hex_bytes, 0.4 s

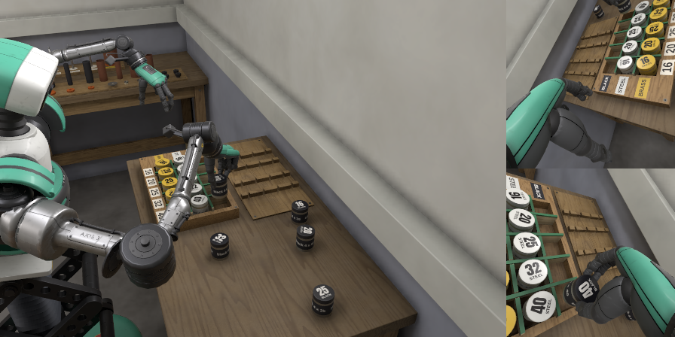R -100 659 994, 0 100 0, 41 0 91, 39, tips 15 17 124, 25 72 125, 6 72 125, -10 43 56, -22 42 51. L -341 601 1361, -1 100 -1, -91 -1 41, 93, tips 15 7 124, 24 -101 126, 7 -101 125, -10 -40 66, -21 -39 60. Base. Camera 1642, 0 54 84, 100 1 0

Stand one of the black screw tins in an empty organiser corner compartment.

7FE8199BB800800800BDC800800800800800800800800800800800800800800800800800800800800800074800800800800800800800800800800800800800800800800800800
